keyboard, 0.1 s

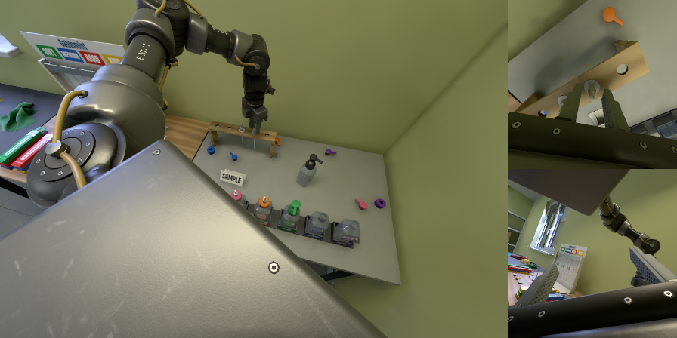R -55 443 123, -53 -50 68, 83 -47 29, 110. L 2 555 570, 0 100 0, 51 0 -86, 32. Base. Head 43 56. Camera 706, 0 83 55, 100 0 0

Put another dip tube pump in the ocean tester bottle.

L> f3 x23
